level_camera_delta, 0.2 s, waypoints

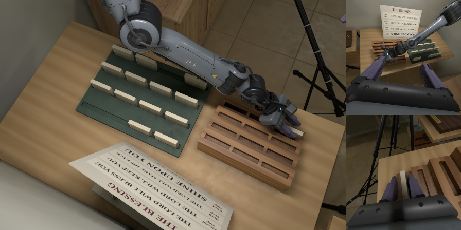R 320 922 286, 68 64 -36, -47 0 -88, 32. L 327 590 488, -62 63 -48, -64 -5 76, 94. Base. Camera 998, -6 94 35, 100 6 0

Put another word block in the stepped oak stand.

R496477499 B500500500
